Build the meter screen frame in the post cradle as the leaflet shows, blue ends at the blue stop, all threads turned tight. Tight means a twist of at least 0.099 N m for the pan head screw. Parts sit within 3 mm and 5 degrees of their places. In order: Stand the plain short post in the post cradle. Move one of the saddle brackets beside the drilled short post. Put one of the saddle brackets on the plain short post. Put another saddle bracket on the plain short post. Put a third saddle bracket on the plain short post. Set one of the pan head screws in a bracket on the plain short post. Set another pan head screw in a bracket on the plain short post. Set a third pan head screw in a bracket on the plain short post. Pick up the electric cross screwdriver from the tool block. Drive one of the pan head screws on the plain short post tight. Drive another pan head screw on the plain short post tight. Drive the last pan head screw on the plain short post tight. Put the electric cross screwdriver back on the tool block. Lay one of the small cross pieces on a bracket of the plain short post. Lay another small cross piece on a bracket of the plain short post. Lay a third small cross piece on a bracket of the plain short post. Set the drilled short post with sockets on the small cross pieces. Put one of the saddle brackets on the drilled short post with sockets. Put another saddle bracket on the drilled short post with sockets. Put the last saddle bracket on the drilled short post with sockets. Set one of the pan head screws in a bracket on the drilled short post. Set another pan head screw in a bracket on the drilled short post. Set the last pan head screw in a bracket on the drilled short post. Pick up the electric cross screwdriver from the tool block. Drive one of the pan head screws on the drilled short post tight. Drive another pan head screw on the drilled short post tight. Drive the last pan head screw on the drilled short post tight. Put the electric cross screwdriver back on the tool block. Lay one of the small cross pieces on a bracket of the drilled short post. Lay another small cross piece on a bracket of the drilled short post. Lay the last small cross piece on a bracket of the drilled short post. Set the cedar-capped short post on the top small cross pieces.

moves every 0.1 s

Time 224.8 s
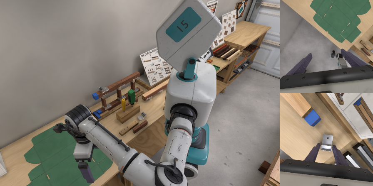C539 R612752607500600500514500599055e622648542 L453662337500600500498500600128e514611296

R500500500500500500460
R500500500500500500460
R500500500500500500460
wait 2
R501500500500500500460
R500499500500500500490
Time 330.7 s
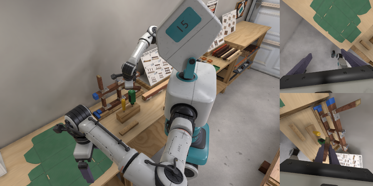C539 R477675480489584553498447585018e519599507 L453662337500600500498500600128e514611296

R476472542506516529500
R476474542504515530500
R476476543502514532500
R476479543500513533500
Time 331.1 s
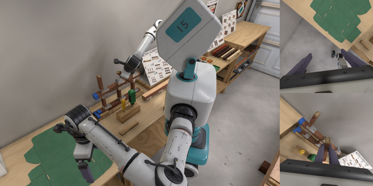C539 R468666497468572561536449578018e528593516 L453662337500600500498500600128e514611296

R477481542498512534500
R477485540496511534500
R479490537495509533500e514514527
R482498532495507528500
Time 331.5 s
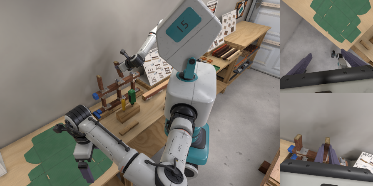C539 R458659517445551566569485570018e536596527 L453662337500600500498500600128e514611296

R487508523496504522500
R492516513497502515500
R497520505499501507500
R499516502
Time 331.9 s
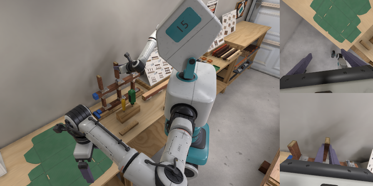C539 R455666522438542566573500568018e536603532 L453662337500600500498500600128e514611296

R500509500500500500500
hold
R500502500
R500501500
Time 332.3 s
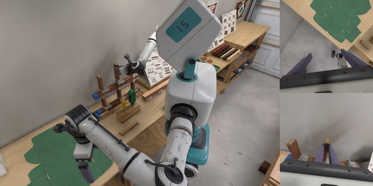C539 R455668522438542566573500568018e535605532 L453662337500600500498500600128e514611296

hold
hold
R500504500
R500508500
R500512500
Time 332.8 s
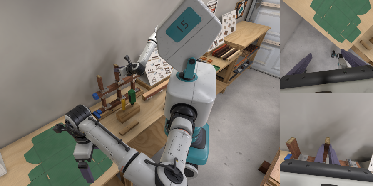C539 R455670522438542566573500568018e534606532 L453662337500600500498500600128e514611296

R500513500
R500514500
R500512500
R500510500
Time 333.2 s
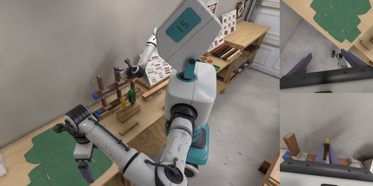C539 R455676522438542566573500568018e532609532 L453662337500600500498500600128e514611296

R500508500
hold
hold
R500503500
hold
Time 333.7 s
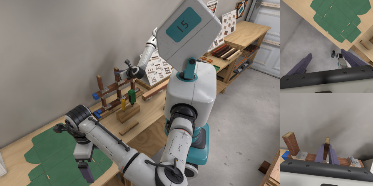C539 R455676522438542566573500568018e531610531 L453662337500600500498500600128e514611296

R500503500500500500513
hold
hold
hold
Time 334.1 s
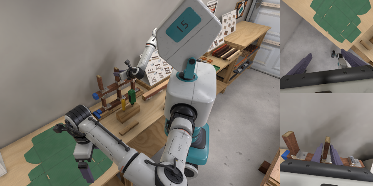C539 R455677522438542566573500568031e531610531 L453662337500600500498500600128e514611296

hold
hold
R505497496
R510494490
R516489483
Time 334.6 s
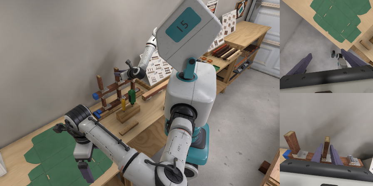C539 R457676520438542566573500568031e531609531 L453662337500600500498500600128e514611296

R521487479500500499500
R527488475502500495500
R533493473505500488500
R537506476508499478500e488483474
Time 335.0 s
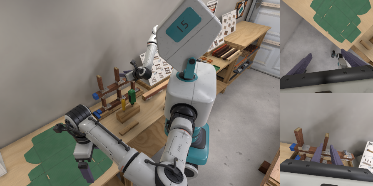C539 R466672511440544567573495569031e528604526 L453662337500600500498500600128e514611296

R540518481511498468500e487480468
R542526484511496463500e487485468
R542531487509495461500e488491471
R541533489506494461500e487501480
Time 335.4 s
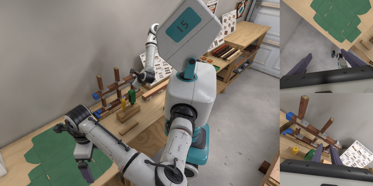C539 R486681501464559572552449568031e523598513 L453662337500600500498500600128e514611296

R540534489504493461500
R539535489501492461500
R539535489499492462500
R539535490496491463500
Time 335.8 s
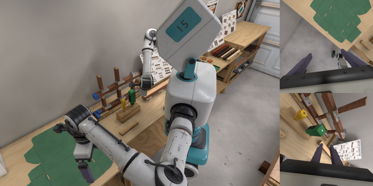C539 R503696496494570571507429570031e516606509 L453662337500600500498500600128e514611296

R539535491494490463500
R539535491491489463500
R539535491489489464500
R539536493487489466500
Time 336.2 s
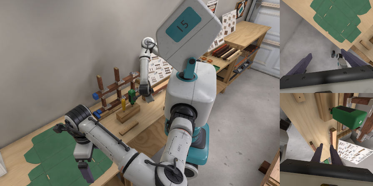C539 R520712492524574563459449576031e512621512 L453662337500600500498500600128e514611296

R538536495485490468500
R537535498484491471500
R534533501485492476500
R527529506489494484500
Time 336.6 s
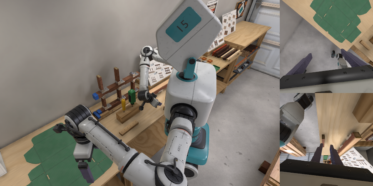C539 R536727491548572551435490575031e513637519 L453662337500600500498500600128e514611296

R520523508494497492500
R512514507497499497500
R506507504
R501503503
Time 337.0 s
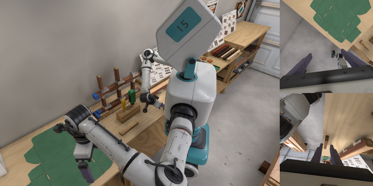C539 R542734493552571548432500573031e515643522 L453662337500600500498500600128e514611296

R500502502
hold
hold
hold
R503503502
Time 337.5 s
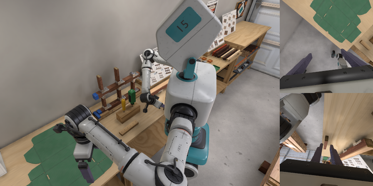C539 R542735494552571548432500574031e516643522 L453662337500600500498500600128e514611296

R506507505
R512515510e508514509
R516521514e515523516
R518525517e516522516
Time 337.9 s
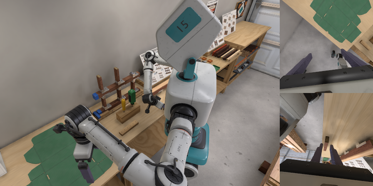C539 R547741498552571548432500574031e519649526 L453662337500600500498500600128e514611296

R518525517e517522514
R515521514e518521514
R511516511e514515510
R507509507
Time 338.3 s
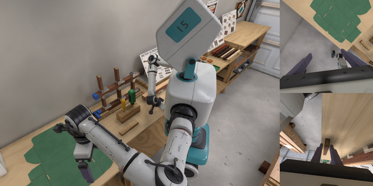C539 R554750504552571548432500574031e526657532 L453662337500600500498500600128e514611296

R504504503
R501502501
hold
R500501500
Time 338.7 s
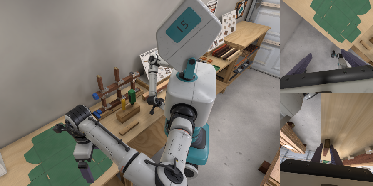C539 R555751505552571548432500574031e527658532 L453662337500600500498500600128e514611296

hold
R500500500
hold
R500500500500500500469
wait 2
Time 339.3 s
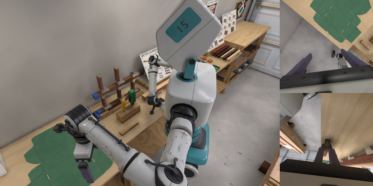C539 R555751505552571548432500574019e527658532 L453662337500600500498500600128e514611296

hold
R500499500
R500493500
R500486501
R497476502502501502500
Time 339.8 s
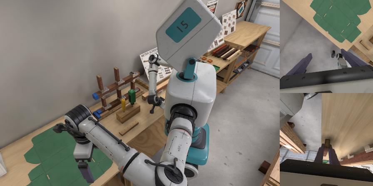C539 R555749505552571548432500573018e528656533 L453662337500600500498500600128e514611296

R494466503503503505500
R486458508506505512500
R477454514510508518500
R471453518511511521500
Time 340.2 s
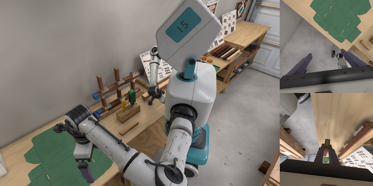C539 R549731509542575550440482578018e531642539 L453662337500600500498500600128e514611296

R468454520510512523500
R466456521509512525500
R464457521508512525500
R464457521507512525500
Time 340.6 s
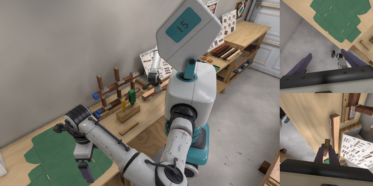C539 R534711518523581555467454582018e543627545 L453662337500600500498500600128e514611296

R464457521505512526500
R463458521504513526500e531479509
R463458521503513526500e529483507
R462458521501513526500e530488507
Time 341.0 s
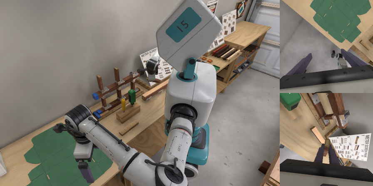C539 R518693527502582557504443582018e557618549 L453662337500600500498500600128e514611296

R462459521499513527500
R462460521498513527500
R462460521497512527500
R462461521495513528500
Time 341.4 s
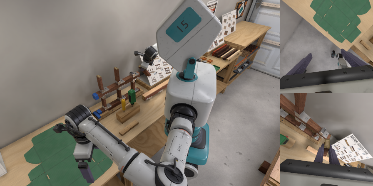C539 R502675536480580556541455579018e568617552 L453662337500600500498500600128e514611296

R462463520493513528500
R465469519492512527500
R469477516492510525500
R476491512493508520500
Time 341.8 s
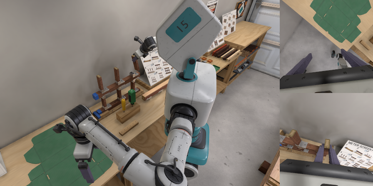C539 R487661545459574553568486572018e575620553 L453662337500600500498500600128e514611296

R484503508494505514500
R491513504497503508500
R497518501499501503500
R499513500
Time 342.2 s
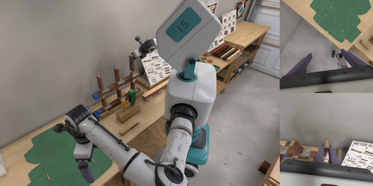C539 R482666547452570552573500568018e577624554 L453662337500600500498500600128e514611296

R500506500
hold
R501502500
hold
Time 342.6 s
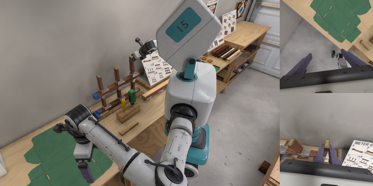C539 R482667547451571552573500569018e577625554 L453662337500600500498500600128e514611296

hold
hold
R500504500
R500508500
R501511500e502499500
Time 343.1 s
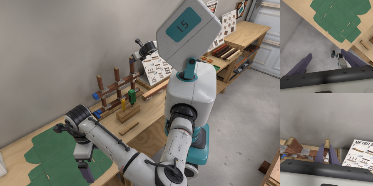C539 R482669547452571552573500569018e577625554 L453662337500600500498500600128e514611296

R500512500e501499500
R500512499
R500513499
R500511500
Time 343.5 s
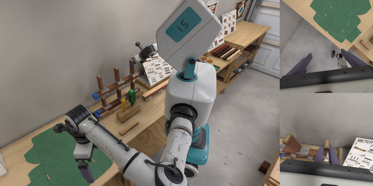C539 R482675547451570552573500569018e577626554 L453662337500600500498500600128e514611296

R500507500
R501504500
hold
hold
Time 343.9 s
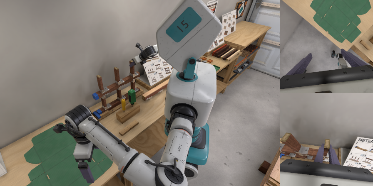C539 R482676547451570552573500569018e577626554 L453662337500600500498500600128e514611296

R500503500500500500532
hold
hold
hold
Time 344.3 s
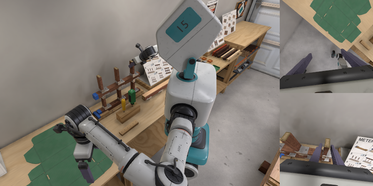C539 R482677547451570552573500569048e577626555 L453662337500600500498500600128e514611296

hold
hold
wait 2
R503495497
R508489493
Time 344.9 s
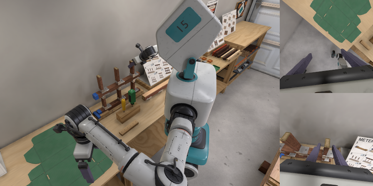C539 R483676547451570552573500569050e578626555 L453662337500600500498500600128e514611296

R513482487
R517477483
R523473481498503499500
R530474483495508499500
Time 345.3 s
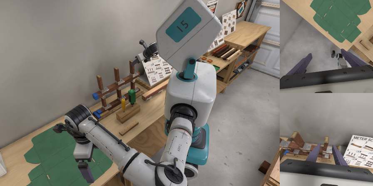C539 R490667540452571552574501568050e579624554 L453662337500600500498500600128e514611296

R536485492491515499500
R541499504488523498500
R545513515487529497500
R547522522487533497500
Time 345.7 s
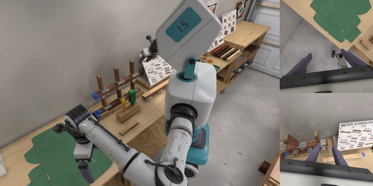C539 R505664539466578552588507547050e584624554 L453662337500600500498500600128e514611296

R547529525489535497500
R545531526491535497500
R543533527493534497500
R542534528496533496500
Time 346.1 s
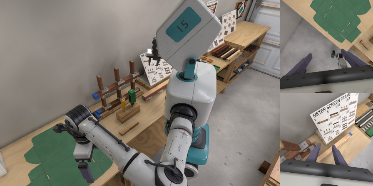C539 R525676550495587549600508496050e593633554 L453662337500600500498500600128e514611296

R542536527498532496500
R540537527500531496500
R539539527501530496500
R537540526502527496500
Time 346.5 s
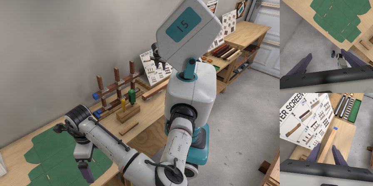C539 R543692561523588542586502449050e601639552 L453662337500600500498500600128e514611296

R533540523503521496500
R527538520503515497500
R519531515502508498500
R512523510501503500500
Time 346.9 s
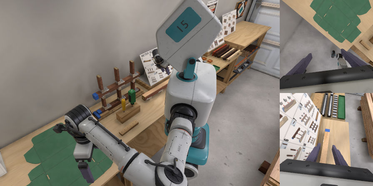C539 R558711572540585535567499426050e605641551 L453662337500600500498500600128e514611296

R506513505
R502505502
R500502501
hold
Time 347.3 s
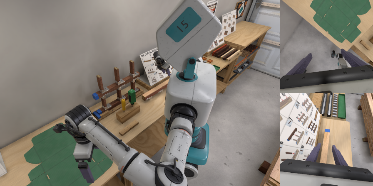C539 R559715573539585535567500425050e606641550 L453662337500600500498500600128e514611296

hold
R500500500
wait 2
R496504496
R490508491
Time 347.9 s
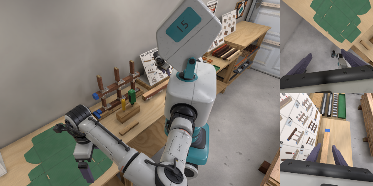C539 R559715573539585535567500425050e606641551 L453662337500600500498500600128e514611296

R481512483
R473516476
R468520471e451491509 Le500500500
R468521471e448491506
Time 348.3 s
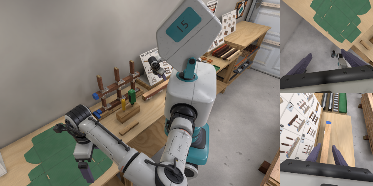C539 R548722563540585536567500426050e590638555 L453662337500600500498500600128e514611296

R475520479
R486522487
R499526499
R508529508e503512500 Le500501500
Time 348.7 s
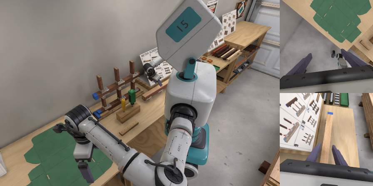C539 R541732557540585536567500425050e576638555 L453662337500600500498500600128e514611296

R512528511
R511524510
R507515507
R504508504e506505500
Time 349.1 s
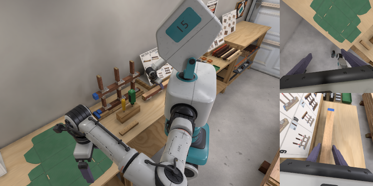C539 R546742561540585535567500425050e578642555 L453662337500600500498500600128e514611296

Re505504500
R501501501
hold
hold
hold
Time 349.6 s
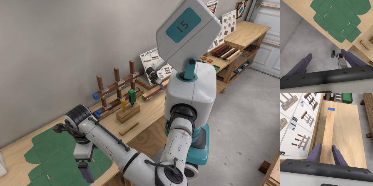C539 R546743562539585535567500425050e579643555 L453662337500600500498500600128e514611296

R500500499500500500460
R500500500500500500460
R500500500500500500460
hold
R500500500500500500460
R500500500500500500490
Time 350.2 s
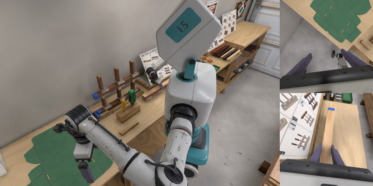C539 R546743562539585535567500425038e579643555 L453662337500600500498500600128e514611296

R500499500500500500490
R500494500500500500490
R500486500
R500473500
R500462499
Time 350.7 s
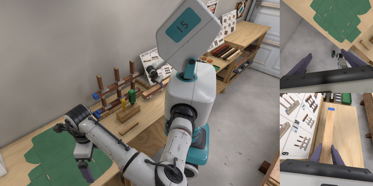C539 R546738562539585535567500426038e583642555 L453662337500600500498500600128e514611296

R499451497
R498443496
R497440494
R497444492
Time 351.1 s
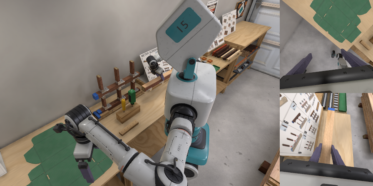C539 R546715560539585535567500426038e590639555 L453662337500600500498500600128e514611296

R497458493
R498473495
R498480495
R497481495e494491500 Le499500500
